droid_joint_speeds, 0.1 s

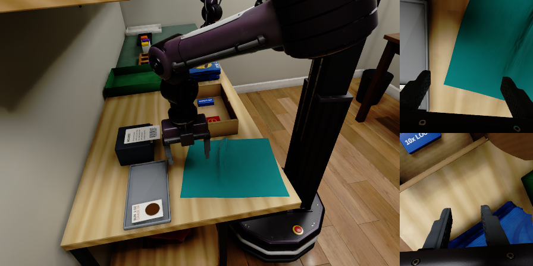R joints 106 74 -124 139 -64 -23 75, 349 -237 140, 26 5 -96, 93 -27 24, 37. L joints 102 70 -124 116 -68 -6 54, 381 320 97, -1 -1 -100, -98 -19 1, 91. Torso joints 776. Base. Camera 316 790 548, 5 -79 -62, -100 -2 -6

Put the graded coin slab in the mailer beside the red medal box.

[0.00, 0.01, 0.00, 0.01, 0.00, 0.00, 0.00, 0.67, -0.12, -0.15, 0.05, -0.87, 0.12, 0.30, -0.57, 0.18, 0.000, 0.000, 0.000, 0.00]
